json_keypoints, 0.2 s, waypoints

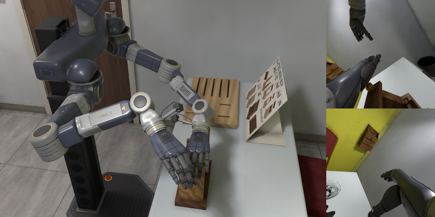R 474 -540 376, 27 -32 -91, 58 -69 42, 96, tips 15 -12 123, 21 106 124, 4 106 125, -13 107 122, -28 104 102. L 490 -366 215, -2 -46 -89, 3 89 -46, 30, tips 56 -104 75, 27 -143 97, 4 -153 102, -17 -142 101, -40 -123 85. Base. Camera 547 -1199 1084, -15 80 -58, 99 16 -3
{"right": {"points": [441.5, -501.0, 485.3, 439.8, -499.3, 352.0, 507.6, -579.9, 400.7], "thumb": [15.0, -12.1, 123.1], "index": [21.1, 105.7, 124.2], "middle": [4.0, 106.3, 125.3], "ring": [-12.5, 106.7, 121.6], "little": [-28.1, 104.4, 102.2]}, "left": {"points": [492.2, -310.7, 321.7, 490.3, -343.7, 203.7, 489.0, -387.8, 226.5], "thumb": [55.6, -103.6, 74.8], "index": [26.6, -143.5, 96.9], "middle": [4.1, -153.0, 102.3], "ring": [-17.0, -141.9, 101.4], "little": [-39.7, -122.8, 85.0]}, "base": [0.0, 0.0, 0.000]}

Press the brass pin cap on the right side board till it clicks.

{"right": {"points": [440.2, -502.0, 485.2, 439.5, -499.6, 352.0, 507.0, -580.4, 400.7], "thumb": [14.9, -12.0, 123.1], "ring": [-12.6, 106.7, 121.6], "little": [-28.2, 104.3, 102.2]}, "left": {"points": [492.1, -311.0, 311.7, 490.4, -344.0, 193.7, 489.1, -388.0, 216.4], "thumb": [55.9, -104.0, 75.1], "index": [26.5, -143.3, 97.1], "middle": [4.2, -152.9, 102.3], "ring": [-17.3, -145.0, 97.3], "little": [-39.8, -122.5, 85.2]}, "base": [0.2, -0.3, 0.000]}
